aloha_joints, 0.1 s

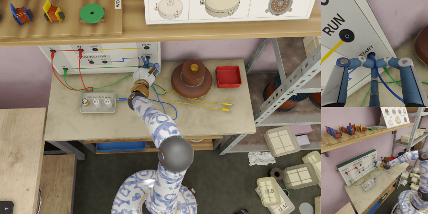R joints 40 22 51 120 52 -36 103, 657 -33 131, 88 -23 -41, -46 -31 -83, 7, tips 0 -10 130, 10 6 132, -11 7 132. Torso joints 478. Base. Camera 56 -16 1129, 36 -4 -93, -13 -99 -1
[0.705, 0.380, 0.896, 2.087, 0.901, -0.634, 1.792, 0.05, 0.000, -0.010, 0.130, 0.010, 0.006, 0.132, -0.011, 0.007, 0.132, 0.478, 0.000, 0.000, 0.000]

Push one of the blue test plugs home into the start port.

[0.684, 0.414, 0.880, 2.044, 0.909, -0.635, 1.760, 0.00, 0.000, -0.002, 0.125, -0.004, -0.003, 0.120, 0.003, -0.003, 0.120, 0.478, 0.000, 0.000, 0.000]
